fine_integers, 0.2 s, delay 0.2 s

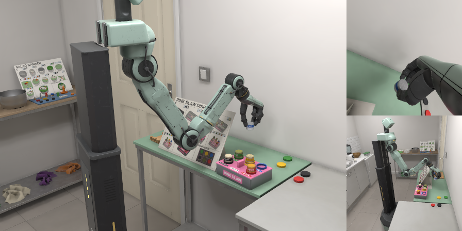R 666 57 198, -3 1 -100, 100 6 -2, 31, tips 20 30 148, 31 80 150, 8 80 150, -14 52 67. Base. Camera -447 -1449 891, 39 86 -33, 90 -43 -4
66551,5722,19799,-21394,-22705,210,3086,2018,3032,14790,3107,8025,14965,798,8029,14955,-1408,5167,6718,0,0,0

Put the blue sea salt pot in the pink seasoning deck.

64158,-3524,17132,-21913,-22325,138,1600,2018,3732,14690,3056,7650,14878,792,7776,14835,-1411,5170,6709,1,0,1
